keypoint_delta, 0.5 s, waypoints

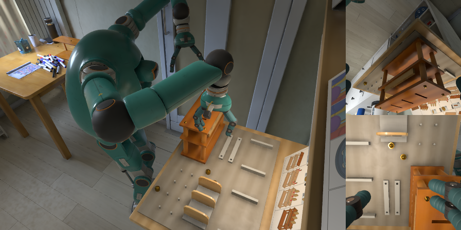R 108 519 520, 1 100 0, -91 1 42, 72, tips 0 -50 146, 12 39 147, -12 41 147. L 43 503 900, 10 87 -49, 99 -3 16, 126, tips 0 75 145, 12 -74 147, -12 -74 147. Base. Camera 753, -3 66 75, 100 5 0

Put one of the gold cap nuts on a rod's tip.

R501572470468500516530498482t500520500i500484500m500484500 L500500500500500501500500501 B500500500
